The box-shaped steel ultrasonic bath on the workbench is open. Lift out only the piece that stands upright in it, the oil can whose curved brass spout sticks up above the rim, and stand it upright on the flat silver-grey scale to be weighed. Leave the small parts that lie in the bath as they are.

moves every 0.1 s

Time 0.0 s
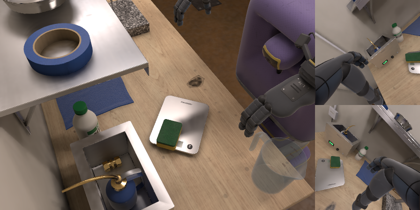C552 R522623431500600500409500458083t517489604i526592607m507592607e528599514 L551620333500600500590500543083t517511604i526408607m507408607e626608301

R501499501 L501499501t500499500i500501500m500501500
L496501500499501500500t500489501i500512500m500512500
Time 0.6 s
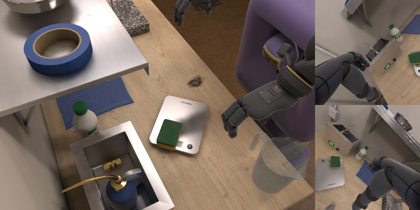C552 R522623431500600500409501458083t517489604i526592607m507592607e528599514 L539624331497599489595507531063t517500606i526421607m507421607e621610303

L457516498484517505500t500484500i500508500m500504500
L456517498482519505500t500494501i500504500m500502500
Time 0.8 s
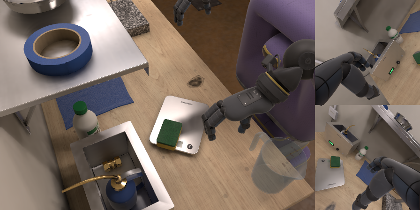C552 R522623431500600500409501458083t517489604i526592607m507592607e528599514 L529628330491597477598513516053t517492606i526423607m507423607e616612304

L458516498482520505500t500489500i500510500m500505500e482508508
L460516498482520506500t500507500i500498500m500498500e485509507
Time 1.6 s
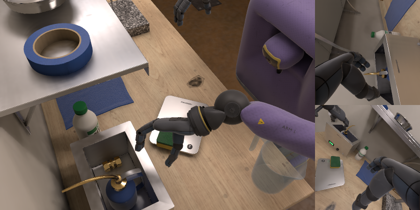C552 R522623431500600500409501458083t517489604i526592607m507592607e528599513 L490645326454571446585518451059t517498605i526423607m507423607e601622313

L464521494490511503500
L473516495495506502500
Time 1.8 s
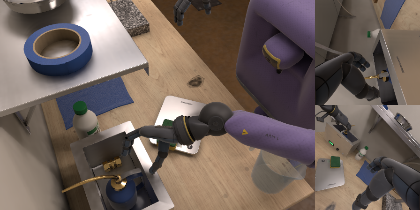C552 R522623431500600500409500458083t517489604i526592607m507592607e528599513 L482649324449567445581516444060t517498605i526423607m507423607e596624318

L482512496
L491507497
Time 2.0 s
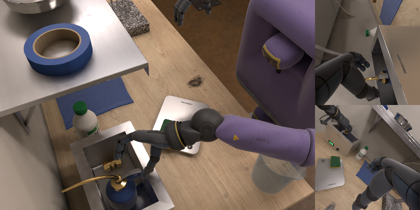C552 R522623431500600500409501458083t517489604i526592607m507592607e528599513 L479652323449566445581516443060t517498605i526423607m507423607e592626321

L497502499
L501499500
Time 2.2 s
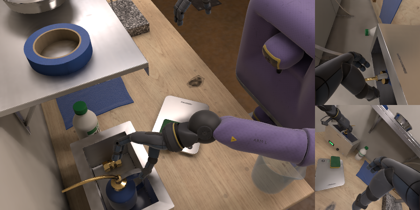C552 R522623431500600500409500458083t517489604i526592607m507592607e528599513 L478652323448566445581516443060t517498605i526423607m507423607e592626322

hold
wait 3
L503498500
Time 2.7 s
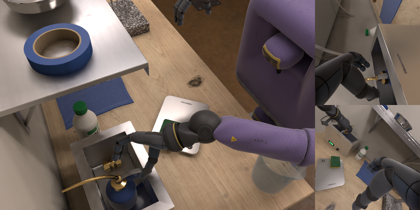C552 R522623431500600500409500458083t517489604i526592607m507592607e528599514 L478652323448566445581516443060t517498605i526423607m507423607e592626322

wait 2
L502498501
hold
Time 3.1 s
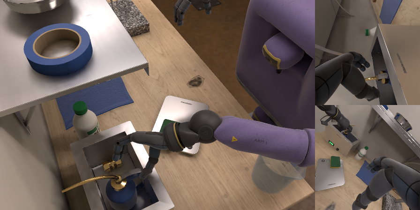C552 R522623431500600500409501458083t517489604i526592607m507592607e528599514 L479652323448566445581516443060t517498605i526423607m507423607e592626322

L502499500t500495500i500505500m500505500
L499504498t500490501i500506500m500503500
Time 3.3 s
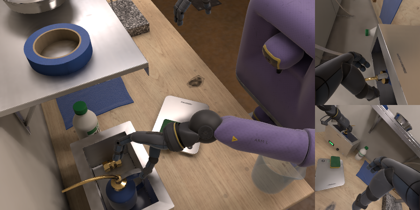C552 R522623431500600500409501458083t517489604i526592607m507592607e528599514 L478652323448566445581516443056t517496605i526424607m507424607e592626322

L495509496t500496500i500504500m500504500
L492514494499500500500t500488499i500508499m500504499
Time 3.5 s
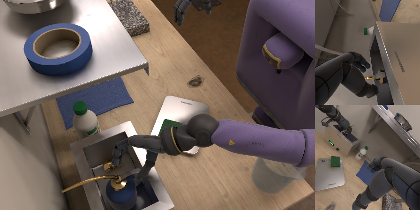C552 R522623431500600500409500458083t517489604i526592607m507592607e528599514 L477655322448566445581516443049t517491606i526427607m507427607e591627323

L491516493t500501500i500501500m500501500
L491517494
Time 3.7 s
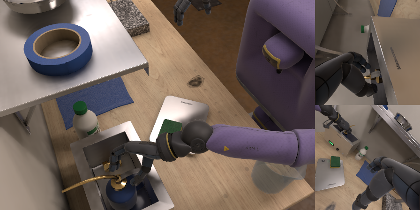C552 R522623431500600500409501458083t517489604i526592607m507592607e528599514 L474659320449566445581516443044t517488606i526429606m507429606e589629326

L492516496i500498500m500498500
L494512497t500503500
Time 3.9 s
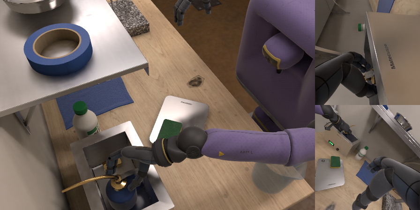C552 R522623431500600500409501458083t517489604i526592607m507592607e528599513 L472663319449565445581516443048t517491606i526428607m507428607e587631329

L497509498
L500504499
